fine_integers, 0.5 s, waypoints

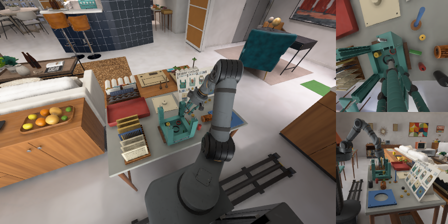R 529 -216 180, 20 32 -93, 48 -86 -19, 41. Base. Camera 13 139 852, 62 -25 -74, -37 -93 0
52924,-21582,17963,-27695,-6685,-3922,4078,0,0,0

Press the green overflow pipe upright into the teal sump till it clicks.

52574,-29596,12479,-26330,1902,-2987,4079,-1,0,0
